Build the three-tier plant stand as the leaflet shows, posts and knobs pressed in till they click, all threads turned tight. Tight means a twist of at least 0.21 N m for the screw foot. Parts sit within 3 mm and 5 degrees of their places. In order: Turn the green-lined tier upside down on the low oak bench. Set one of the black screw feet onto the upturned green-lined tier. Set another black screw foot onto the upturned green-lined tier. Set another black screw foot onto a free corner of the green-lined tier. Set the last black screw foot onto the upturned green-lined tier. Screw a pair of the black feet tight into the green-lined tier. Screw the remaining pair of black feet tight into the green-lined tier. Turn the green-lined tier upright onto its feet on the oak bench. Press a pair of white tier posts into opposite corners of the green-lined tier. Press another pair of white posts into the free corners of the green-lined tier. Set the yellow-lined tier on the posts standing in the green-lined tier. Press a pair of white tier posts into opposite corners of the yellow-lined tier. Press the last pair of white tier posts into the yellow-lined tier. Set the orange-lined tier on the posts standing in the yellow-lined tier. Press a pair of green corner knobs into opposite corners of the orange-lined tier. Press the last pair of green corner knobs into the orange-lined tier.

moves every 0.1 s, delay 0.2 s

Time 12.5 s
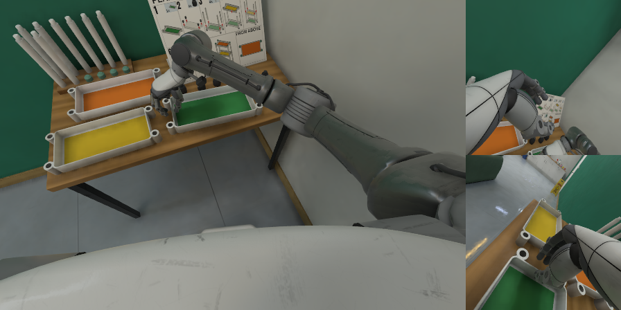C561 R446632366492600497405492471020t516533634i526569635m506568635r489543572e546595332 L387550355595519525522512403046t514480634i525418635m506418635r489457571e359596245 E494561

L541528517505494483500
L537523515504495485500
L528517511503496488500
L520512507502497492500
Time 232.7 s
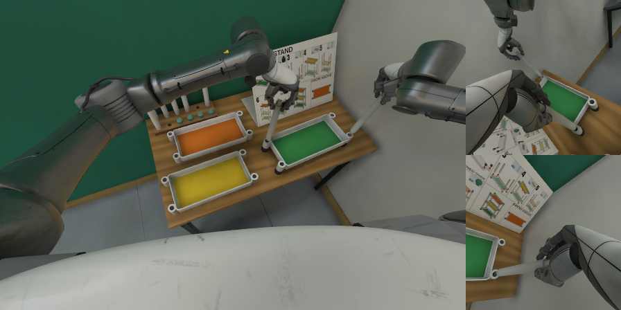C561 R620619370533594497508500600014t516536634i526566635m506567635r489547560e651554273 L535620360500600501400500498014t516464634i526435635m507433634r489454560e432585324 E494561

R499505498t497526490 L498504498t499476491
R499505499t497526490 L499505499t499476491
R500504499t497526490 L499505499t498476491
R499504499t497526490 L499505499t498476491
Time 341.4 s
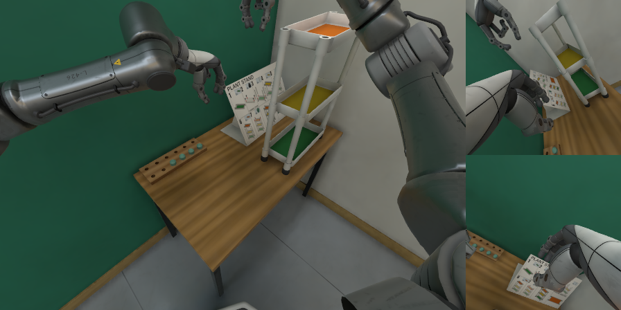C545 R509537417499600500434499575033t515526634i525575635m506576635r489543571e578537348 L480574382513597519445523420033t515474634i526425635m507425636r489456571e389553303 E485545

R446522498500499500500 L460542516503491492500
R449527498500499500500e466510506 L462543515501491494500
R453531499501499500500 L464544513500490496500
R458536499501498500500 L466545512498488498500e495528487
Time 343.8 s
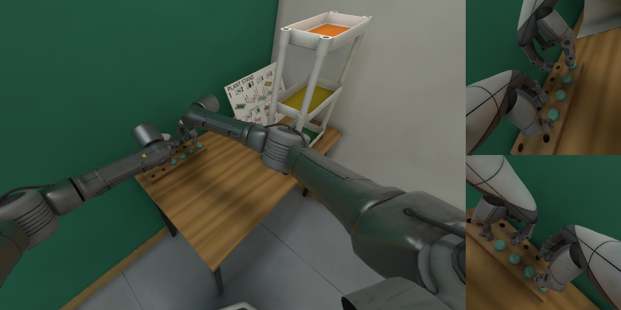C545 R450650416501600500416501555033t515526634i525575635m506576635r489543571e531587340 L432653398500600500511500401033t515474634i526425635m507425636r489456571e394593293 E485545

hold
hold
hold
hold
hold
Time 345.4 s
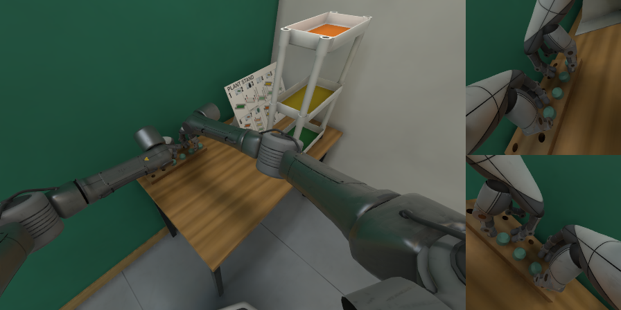C545 R450657417500600500416500554029t515528634i525573635m506573635r489543571e528590338 L433658398500600500511500401024t515470634i526429635m507430635r489456571e396597293 E485545

R502504498m500496500 L500500499t500497499i499502499m500502499
R501501498t500502500i500496500m500496500 Lt501485496i498506498m499506498r500500498
Rt500499500i500501500m501500500 Lt502479494i498509497m499509497r500500497
Rt501510498i500496499m500496499r500500499 Lt502481494r500500497
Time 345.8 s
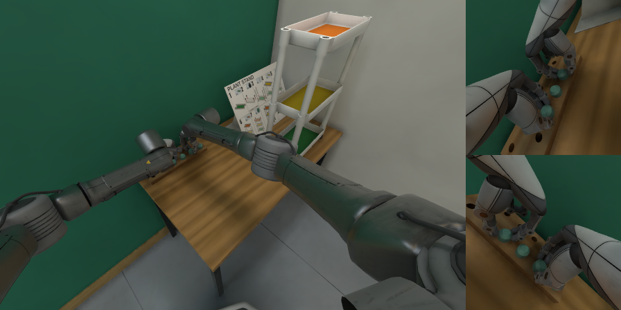C545 R450660417500600500416500554023t515530634i525569635m506569635r489543571e526590337 L433660398500600500511500401022t515470634i526432635m507432635r489456571e397597293 E485545

Rt502521493i499492497m500492496r500500497 Lt501481494i499510497m500509497r500500497
Rt503527491i498487496m499488495 L501498499t501481495r500500497
Rt502526491r500500497 L501489499t501482495r500500497
R501497498t502526491i498487496m499487495r500500497 L501478498t501482494r500500497
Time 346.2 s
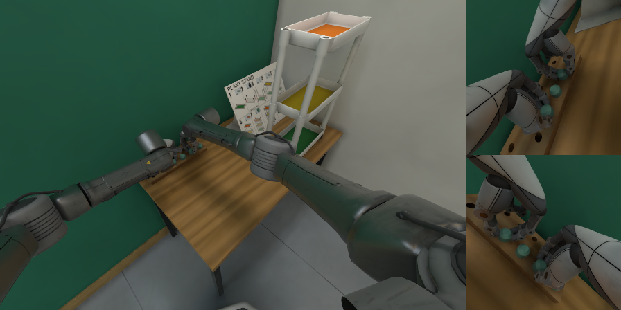C545 R450660417500600500416500554019t516532633i526568635m507568635r489543569e525590337 L433660398500600500511500401019t516468634i526432635m507433635r489456567e397597293 E485545

R502488497t502526491m500488495r500500497 L504467494t501482494r500499497
R502477497t502526491r500500497 L506463489t501482494r500499497e487484501
R506466496500501500500t502526491r500501497 L510460483t501480494i498511497m499510496r500499497e486483500
R511460496t502526491r500501497 L512460480t501478492i497512496m499511495r500499498e487485499
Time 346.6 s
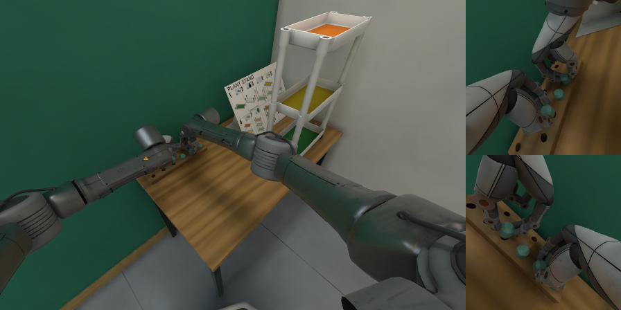C545 R450658416500600500416500555019t516533634i526568635m506567635r489543566e529590338 L434651397500600501511501401019t516467634i526432635m507432635r489456563e393593293 E485545

R518454494500503500500t502526491r500501497 L511468482t502475491i497514495m500512494e491489499
R522449493499504500500t502526491r500501498 L508477488t502474490m500513494r500498499
R525446492499504501500t502526491r500501498e537483512 L504488494t502474490
R525445492499503501500t502526491r500501499 L502495497t501481494i498510497m499509497
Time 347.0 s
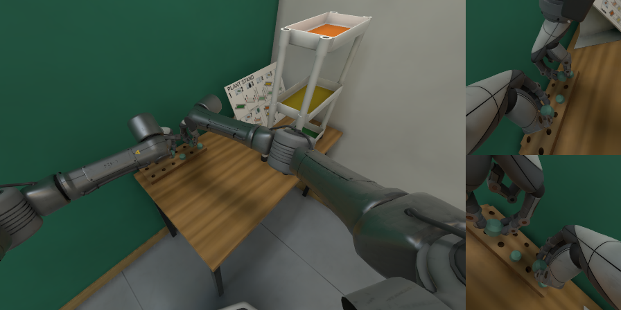C545 R455641415500600501418500557019t516533634i526568635m507568635r489545562e544587343 L438637390499600501511501401018t516467634i526433635m507433635r489454561e387588292 E485545

R525445492499504500500t502526491r500501499 Lt500482495
R525444492499504500500t502526491 Lt500482495
R525444492499504500500t502526491 Lt500482494m500509496
R525445492499504499500t502526491 Lt500481494
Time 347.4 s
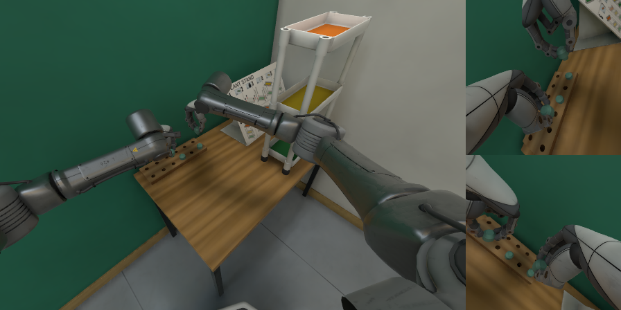C545 R464619412499600500421499562019t516533634i526568635m507568635r489546560e558580346 L438635389499600500511500401019t516468634i525432636m506433635r489453560e387588292 E485545

R525445492499504499500t502526491 Lt500481494
R525444492499504500500t502526491 Lt500481494
R525444492499504500500t502526491 Lt500481494
R524445492499504500500t502526491 Lt500481494i499510497
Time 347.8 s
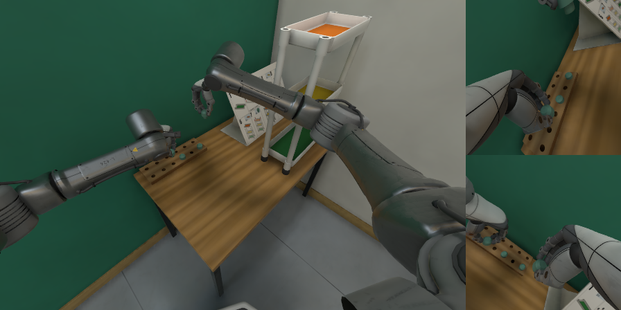C545 R475597409500600500425500566019t516533634i526568635m507568635r489546560e568570348 L438635389500600500511500401019t516468634i525433635m506433635r489453560e387588292 E485545

R522448493500503500500t502526491e514470502 Lt500481494
R520454494500503500500t502526491 Lt499481494
R515465495t502526491 Lt499482494
R510476496499501499500t502526491 Lt499482494
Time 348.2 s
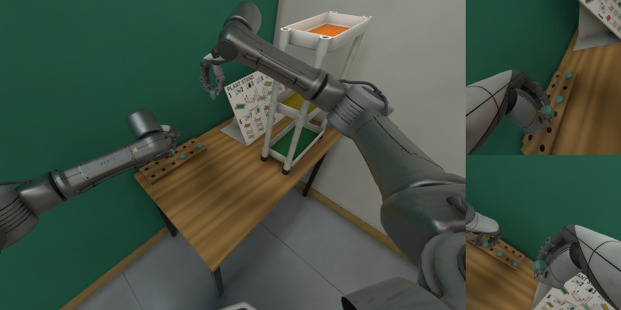C545 R484576407499600501428499570019t516533634i526568635m507568635r489546560e575559349 L438635389500600500511500401019t516468634i526433635m506433635r489453560e387588292 E485545

R505487497t502526491 Lt499481494
Rt502526490 Lt499481494
Rt502526490 Lt499481494
Rt502526491 Lt499481494
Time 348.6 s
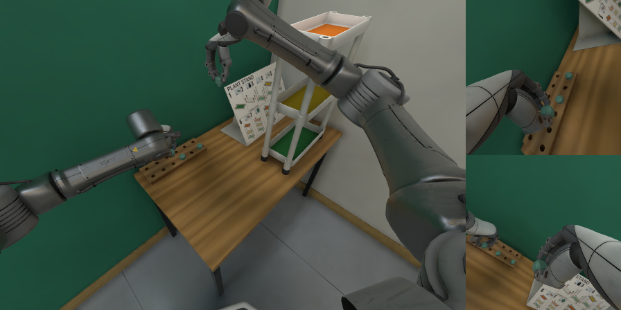C545 R488568406500600500430500571019t516533634i526568635m507568635r489546560e576555349 L438635389499600500511500401019t516468634i526433635m506433635r489453560e387588292 E485545

Rt502525491 Lt499481494
Rt502525491 Lt499481494
Rt502526490 Lt499481494
R499500500t502526491 Lt499481494
Rt502526491 Lt499481494
Rt502526491 Lt499481494
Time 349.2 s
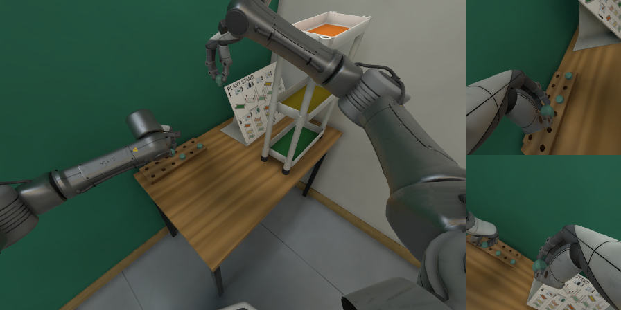C545 R488568406500600500430500571019t516533634i526568635m507568635r489546560e575556349 L438635389499600500511500401019t516468634i526433635m506433635r489453560e387588292 E485545

Rt502526490 Lt498482494
Rt502526490 Lt498482494
R500497498t502526490 L500497499t498481494
R500491498t502525491e498494500 L500491499t498481494e502492501
R500483499t502525491e498485500 L500483499t498481494m500508497e502484501
R500475499t502525491e498478500 L500475499t498481494e502477501
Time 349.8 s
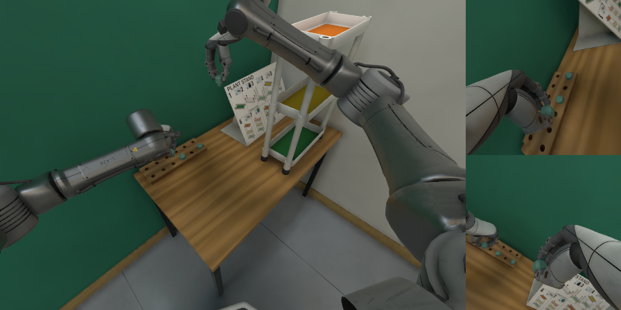C545 R488568406500600500430500571018t516533634i526568635m507568635r489546560e575555349 L438635389499600500511500401019t516468634i526433635m506433635r489453560e387587292 E485545

R500471498t502525490e497475501 L501471498t498481494e501475502
R500472498t502525490e497476501 L500471499t498482494e501475502
R500475499500501500500t502525491e497478501 L500475499t498482494e502478502
R500478499t502525491e498480500 L500479499t498482494e502479501
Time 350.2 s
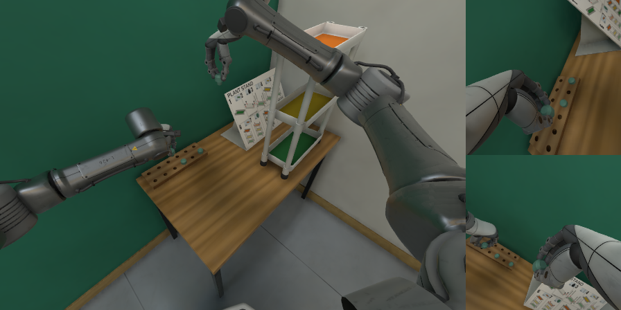C545 R488566406500600500430500571018t516533634i526568635m507568635r489546560e575555349 L438633389499600500511500401019t516468634i526433635m506433635r489453560e387587292 E485545

R500478499t502525491e498479500 L500478499t498482494e502479501
R500478498t502525491e498479500 L500477499t498482494e502478501
R500479498t502525491e498480500 L500479499t498482494e502479501
R500485499t502525491e499484500 L500485499t498482494e503483500
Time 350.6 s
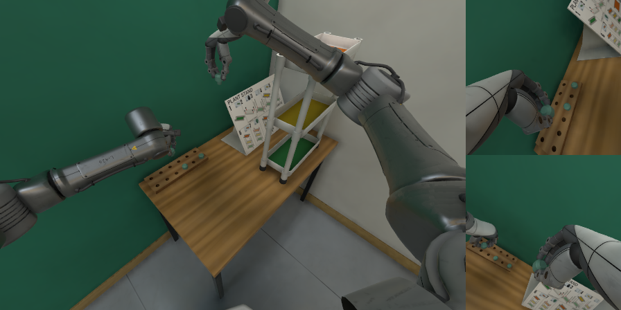C545 R488567406500600500430500572019t516533634i526568635m507568635r489546560e575555349 L438634389499600500511500401019t516468634i526433635m506433635r489453560e387587292 E485545

R500493499t502525491 L500493499t497482494
R500498499t502525491 Lt497482494
Rt502525491 Lt497482494
Rt502525491 Lt497482494
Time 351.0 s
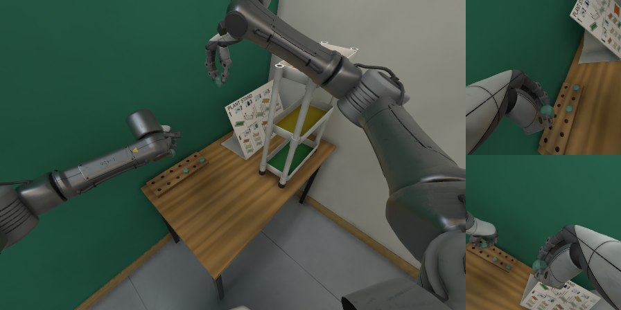C545 R488569406500600500430500572019t516533634i526568635m507568635r489546560e575556349 L438636389499600500511500401019t516468634i526433635m506433635r489453560e387588292 E485545

Rt502525491 Lt497482494
Rt502525491 Lt497482494 B500499500
Rt502525491 Lt497482494m500508496 B503492500
Rt502525491 Lt497482494 B508480500
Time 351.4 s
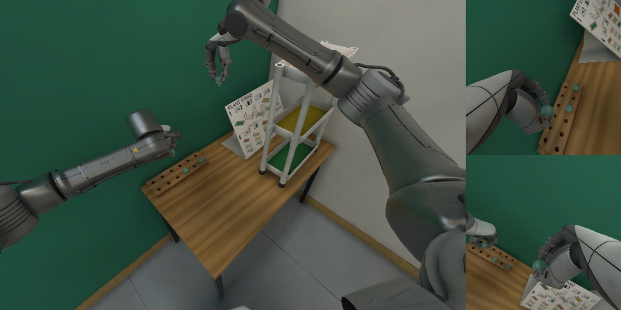C545 R488568406500600500430500572019t516533634i526568635m507568635r489546560e576556349 L438635389499600500511500401019t516468634i526433635m506433635r489453560e387588292 E485545

Rt502525491 Lt497482494 B514465501
Rt502525491 Lt497482495m500508497 B518453501
Rt502525491 Lt497482494 B522445501
Rt502525491 Lt497482494 B523441500
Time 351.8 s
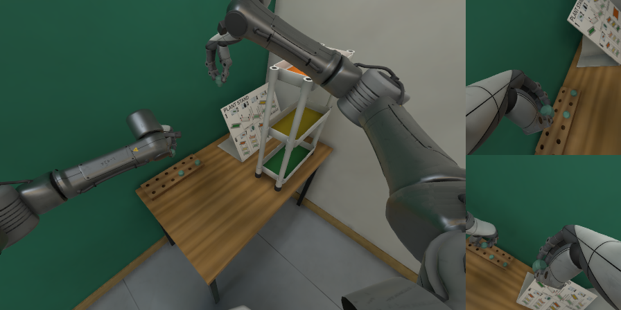C545 R488568406500600500430500572019t516533634i526568635m507568635r489546560e577556349 L439635390500600500511500401019t516468634i526433635m507433635r489453560e389588293 E485545

Rt502525491 Lt497482494 B523441501
Rt502525491 Lt497482495 B521445501
Rt502525491 Lt497482495 B519453501
Rt502525491 Lt497482495 B515463500
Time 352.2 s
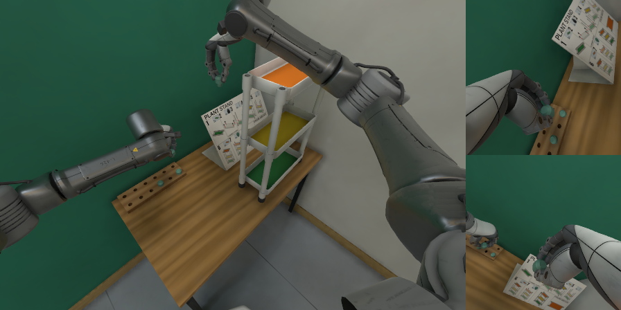C545 R488568406500600500430500572019t516533634i526568635m507568635r489546560e575556348 L438635389499600500511500401019t516468634i526433635m507433635r489453560e386588291 E485545

Rt502525491 Lt497482494 B510476500
Rt502525491 Lt496482494
Rt502525491 Lt496482494
Rt502525491 Lt496482494
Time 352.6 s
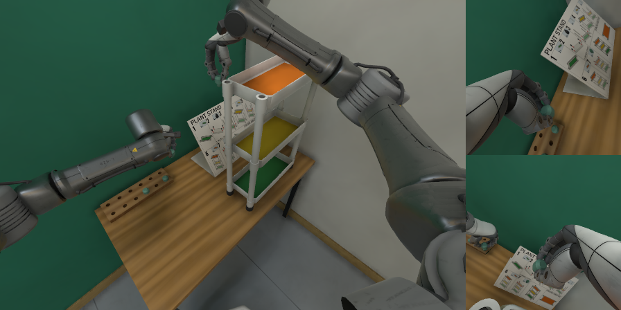C545 R487569405500600499430500572019t516533634i526568635m507568635r489546560e574555348 L437635388499600500511500401019t516468634i526433635m507433635r489453560e385588290 E485545

Rt502525491 Lt496482494
Rt502525491 Lt496482494
Rt502525491 Lt496482495
Rt502525491 Lt496482495
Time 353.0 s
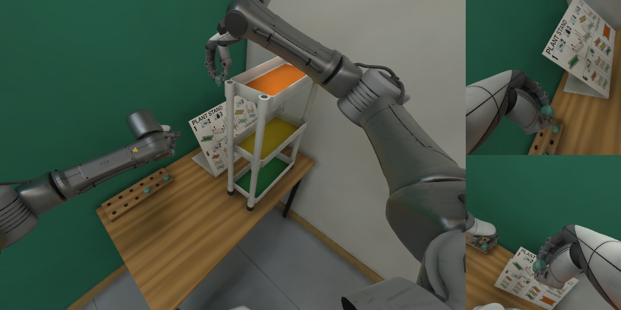C545 R488568406500600500430500572019t516533634i526568635m507568635r489546560e576556349 L438635389500600500511500401019t516468634i526433635m507433635r489453560e387588292 E485545

Rt502525491 Lt496482494
Rt502525491 Lt496482494
Rt502525491 Lt496482494
Rt502525491 Lt496482494
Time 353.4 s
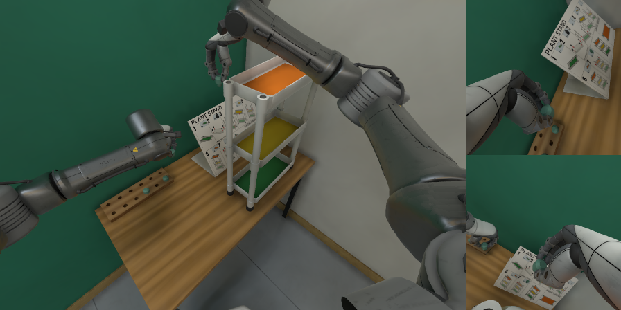C545 R488568406500600500430500572019t516533634i526568635m507568635r489546560e576556349 L438635389499600500511500401019t516468634i526433635m507433635r489453560e387588292 E485545

R505494499500498500500t502525491 L503493498500501500500t496482494
R512486498500494500500t502525491 L507483497500504500500t496482494
R523476498500489500500t502525491 L512470496500507500500t496482494
R532468498500485500500t502525491 L517460494500509500500t496482494
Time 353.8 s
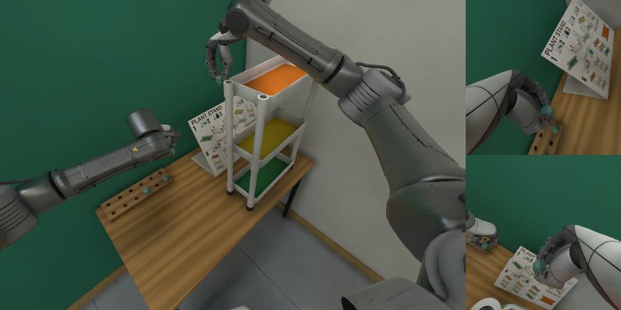C545 R490566406500600500428500569019t516533634i526568635m507568635r489546560e577554348 L439633389500600500508500400019t516468634i526433635m507433635r489453560e387586292 E485545

R538462499500482500500t502525491 L520452494500511500500t496482494
R541459499500481500500t502525491 L522449493500512500500t496480493i498511496m500509496e500470512
R542458499500481500500t502525491 L523447493500513500500t497478493i498512496m500510496
R544460500500483500500t502525491 L523446493500513500500t497475491i497513495m499511495
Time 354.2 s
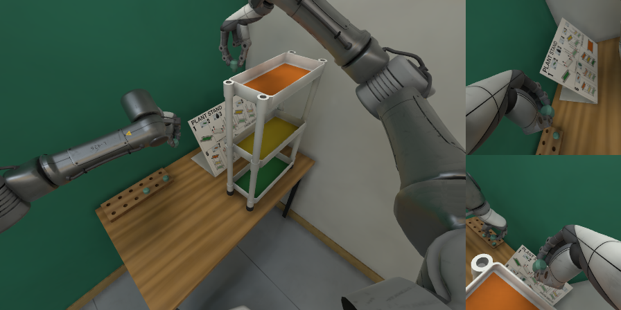C545 R504552406500600500413500550019t516533634i526568635m507568635r489546560e584547347 L447615387499600501494501400019t516468634i526433635m507433635r489453560e386577295 E485545

R548465502500488500500t502525491 L523446493499513500500t497474490i497514495m499512495
R552473504t502525491 L524447493499512500500t497474490
R554482507499502499500t502525491 L527448493500513499500t497477492i498512496m500510496
R556490510500509499500t502525491 L529449493500513499500t495482495i498509497m500508497
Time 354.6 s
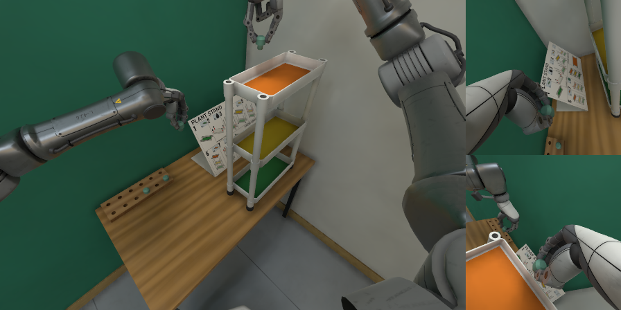C545 R524538408500600500406499534019t516533634i526568635m507568635r489546560e590538344 L457593385499600500476500403018t516468634i526433635m507433635r489453560e388564300 E485545

R553498511500515500500t502525491 L530451493499513500500t495482495
R549505511500518500500t502525491 L532452494500513500500t495482494e520467514
R544509511500520499500t502525491 L535454494500513500500t496481494
R540511511500521499500t502525491 L536455494500513499500t495481494
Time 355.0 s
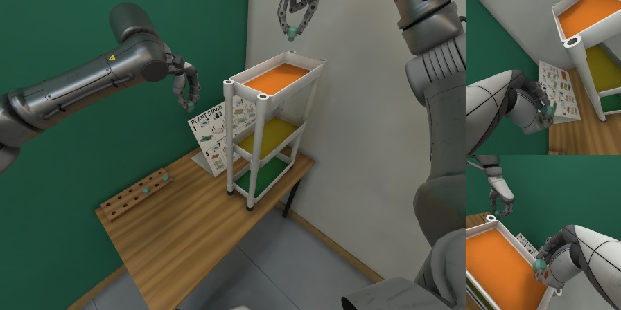C545 R546537413499600500413499550019t516533634i526568635m507568635r489546560e600537339 L469573383499600500458500409019t515468634i526433635m507433635r489453560e393551306 E485545

R537511510501521499500t502525491e519504489 L538457494500513499500t495482494
R537511510501520499500t502525491e518504488 L538459495500513499500t495482494
R536511509501519500500t502525491 L537461495500512500500t495482494
R532513509500517500500t502525491 L534466495500511500500t495482494
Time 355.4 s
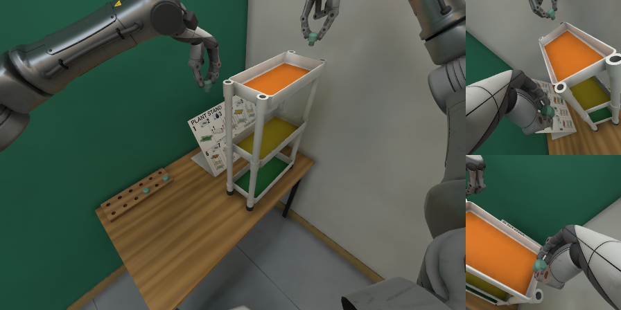C545 R562542418500600500432500573019t516533634i526568635m507568635r489546560e609539334 L485556381500600500442500419019t516468634i526433635m507433635r489453560e405540311 E485545

R522515506500512499500t502525491 L525481496500508499500t495480494i498510497
R510516502500506499500t502525491 L512501497500504499500t495482494
R501513499t502525491 L501510498t495480494
R498506498t502525491 Lt495482494
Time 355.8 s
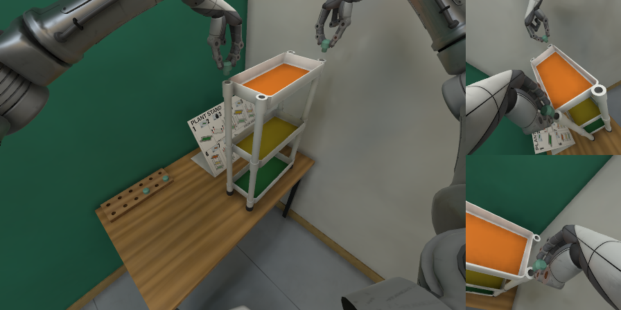C545 R572548422500600500446500584019t516533634i526568635m507568635r489546560e613542331 L495549380500600500433500426019t516468634i525433635m507433635r489453560e413534314 E485545

Rt502525491 Lt495482494i499510497
Rt502525491 Lt495482494
Rt502525491 Lt495482494
Rt502525491 Lt495482494
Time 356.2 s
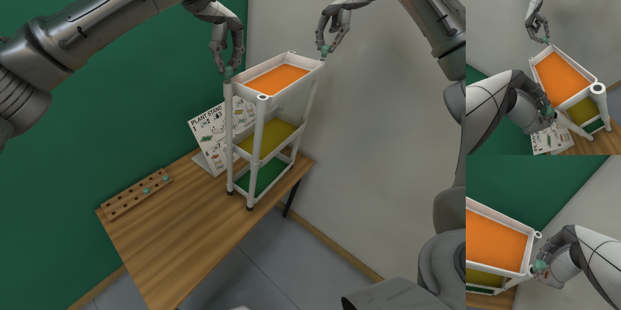C545 R572550421500600500446500584019t516533634i526568635m507568635r489546560e614543330 L496550380500600500433500426019t516468634i526433635m507433635r489453560e413535314 E485545

Rt502525491 Lt495482494i498509497
Rt502525491 L498500499t495482494
Rt502525491 Lt495482494
Rt502525491 Lt495482494
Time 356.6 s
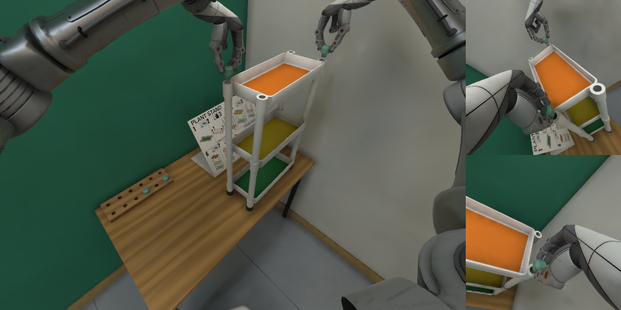C545 R572550421500600500446500584019t516533634i526568635m507568635r489546560e614543330 L496550380500600500433500426019t516468634i526433635m507433635r489453560e413536314 E485545

Rt502525491 Lt495482494
Rt502525491 L499499498t495482494
Rt502525491 Lt495482494
R498499499t502525491 Lt495482494
R498500499t502525491 L500499499t495482494
R498502499t502525491 L500501499t495482494
R499504498t502525491 L500504498t495482494
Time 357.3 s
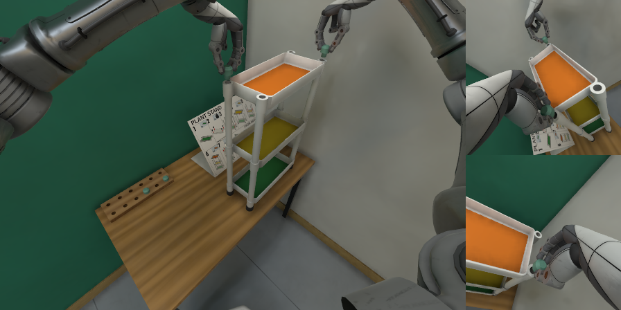C545 R572551422500600500446500584019t516533634i526568635m507568635r489546560e614543330 L495551380500600500433500426019t516468634i526433635m507433635r489453560e413536314 E485545

R499505498t502525491 L499505498t494482494
R500504498t502525491 L499505498t494482494
R499504499t502525491 L499504498t494482494
R499504499t502525491 L499504498t494482494
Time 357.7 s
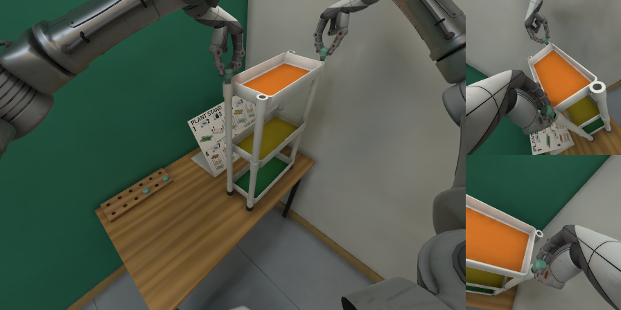C545 R571553422500600500446500584019t516533634i526568635m507568635r489546560e614545330 L496553380500600500433500426019t516468634i526433635m507433635r489453560e412537314 E485545

Rt502525491 Lt494482494
Rt502525491 L499501499t494482494
Rt502525491 Lt494482494
R499499498t502525491 Lt494482494
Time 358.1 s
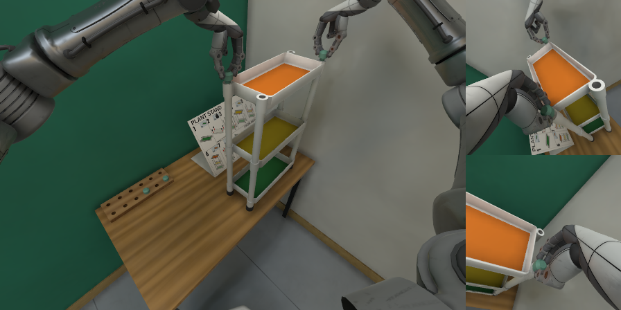C545 R571554422500600500446500584019t516533634i526568635m507568635r489546560e615545330 L496554380500600500433500426019t516468634i526433635m507433635r489453560e412538314 E485545

R499500498t503528489i498486495m499486494 L499500498t495480493i498510496
R500503498t503530488i497485495m499485493 L499503498t495478493i498511496m500509496
R500506498t503530487 L499506498t495478493
R500508498t503530487 L499508498t495478493m499510496
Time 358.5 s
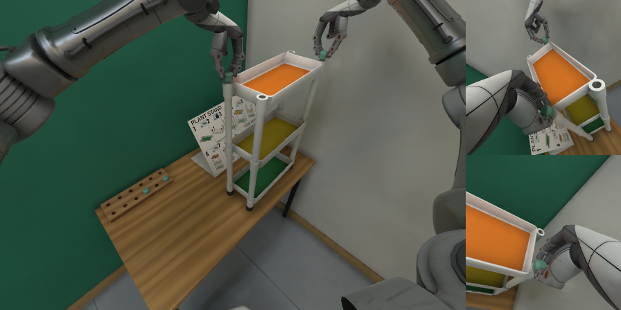C545 R572555422500600500446500584018t516533634i526568635m507568635r489546560e615546330 L496555380500600500433500426019t516468634i526433635m507433635r489453560e412539314 E485545

R499508498t503530487i498484494 L499508498t495478493
R499510499t503530488 L499510498t495476492i497512496
R499513500500501500500t503530488 L499513500t496473491i497513496m500512495
R500516500t503530488i497485495 L499515500t496470489i497515495m500514494
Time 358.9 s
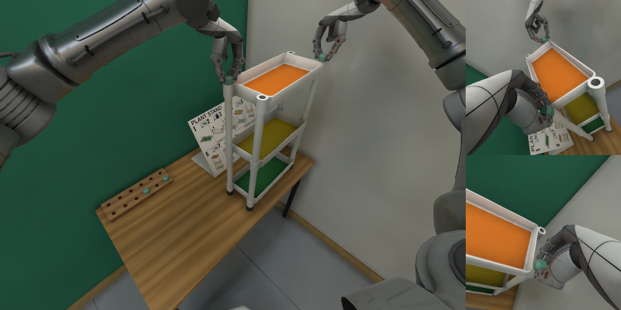C545 R572557422500600501446499584018t516534633i526567635m506568635r489546560e616547330 L496557381500600501433501426018t516468634i526433635m507433635r489453560e411540315 E485545

R500518500t503530488 L499516500t503468487i497516494m499515493
Rt503530488 L499517501t503469487
Rt503530488 Lt503469487
Rt503530488 Lt503469488
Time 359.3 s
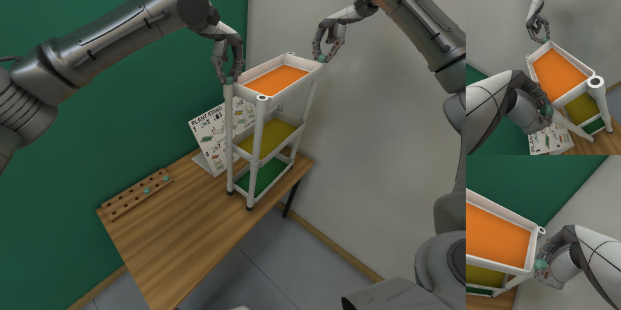C545 R572558423500600502447498584018t516534633i526568635m506568634r489546560e617548331 L496558382501600502433502426018t516467633i526433635m506432634r489453560e412542316 E485545

Rt503530488 Lt503470488
R499515501t503530488 L500515501t503470488
R499511501t503530488 L500511501t503469488m500515494
R499507501t503530488 L499506501t503469488
R499502501t503530488 L499502501499500501500t503469488
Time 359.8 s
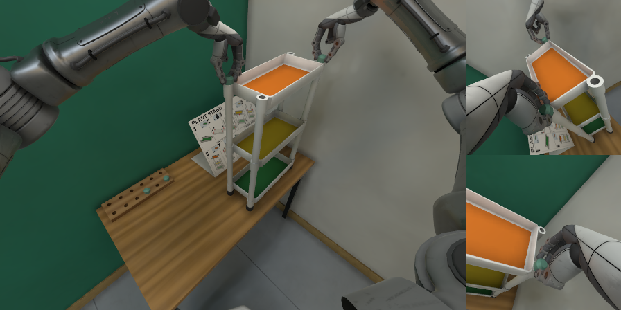C545 R572557423500600502447498584018t516534633i526568635m506568634r489546560e616548331 L496557382501600501433501426018t516467633i526433635m506432634r489453560e412541316 E485545

R500498500t503530488 L499497500t503469488
R500494499t503530488 L499494499t503469488
R499492498t503530488 L499492499t503469487
R499492497t503530488 Lt502477492i498513496m500512495
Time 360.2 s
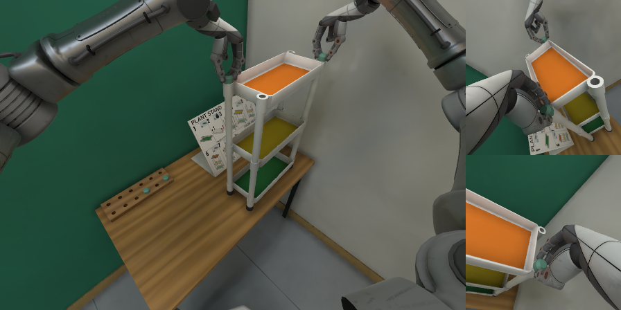C545 R572556422500600500446500584018t516534633i526568635m506568635r489546560e615547329 L496556381500600500433500426018t516467633i526433635m506432635r489453560e412540314 E485545

Rt503530488 L499495496t502478493i498512497m500511496
Rt503530488 Lt502475491i497513496m500512495
Rt503530488 Lt502478492i497512496m499511495
Rt503530488 Lt502478493
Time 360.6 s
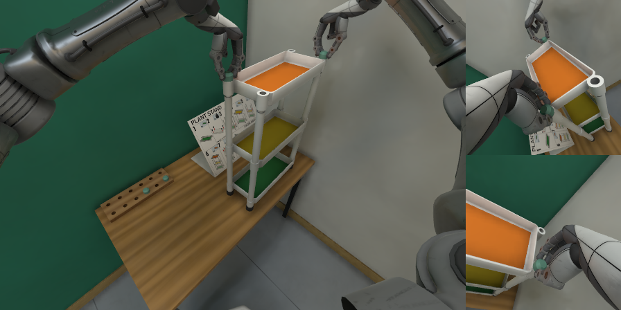C545 R572555421500600500446500584018t516534633i526568635m506568635r489546560e615546329 L496555380500600500433500426018t516467634i526432636m507432635r489453560e412539314 E485545

Rt502522493i498489497m500489496 L499500499t501484495i498509497m500508497
R499502498t500506498i499497499m500497499 L499503498t500495499i500503499m501502499
R499505498t500499500i500501500m500501500 L499505498t500500499i500499500m501499500
L499504498t500501500
Ri500501500m500501500 Li500499500m500499500
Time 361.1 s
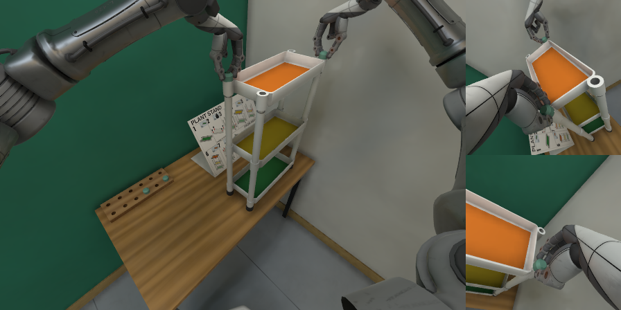C545 R572555421500600500446500584019t516533633i526568635m506568635r489546560e616546329 L496555380500600500433500426019t516468634i526432635m507432635r489453560e412539314 E485545

Rt500500499i500501500m500501500 Li500499500m500499500
R500497499t500498500i500503500m500503500 L499497499t500502500i500497500m500496500
R499488499t499495500i500506500m500506500r500499504 L499488499t499506500i499493500m500493500r500502504
R497477499500499500500t499494501i500505500r500499506 L497479498i499495500m500494500r500501505
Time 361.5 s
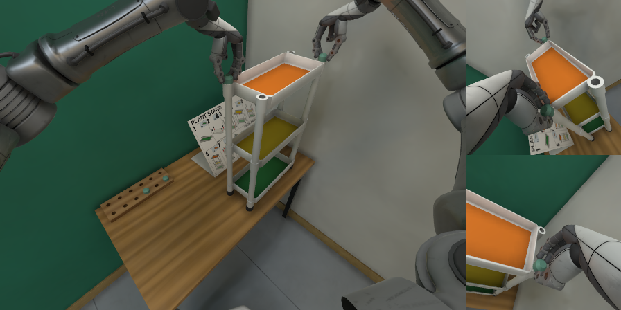C545 R572556422500600500446500584024t515531633i526571635m506571635r489546560e616547329 L495556380500600500433500426024t515470634i526429636m507430635r489453560e412540314 E485545

R491469502t499496501r500499506 L489474498t500503500m500497500r500501506
R484466507500498500500r500499506 L481477499r500501506
R473463514500496500500r500499505 L478484500
R467462519500495499500t500501500r500499504 L480491501r500502504
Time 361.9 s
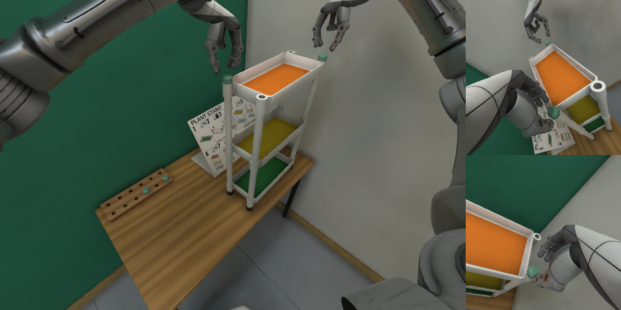C545 R569546423500600500445500584035t514525634i526576635m506576635r489545567e609541333 L492548380500600500433500426034t514475634i525424636m507424635r489455567e410535313 E485545

R466464519500496499500 L488497500
R470469516501496500500
R478476511501497500500 L500499498r500500501
R486483506501498500500
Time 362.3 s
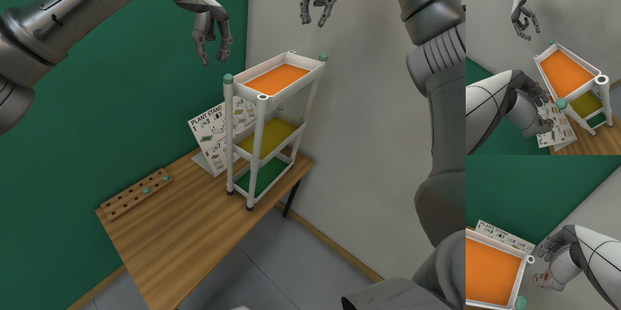C545 R557532431500600499440500580034t514526634i526576635m506576635r489544571e591529342 L487546381500600500433500426034t514475634i525424636m507424635r489457571e409534311 E485545

R493491502
hold
hold
hold
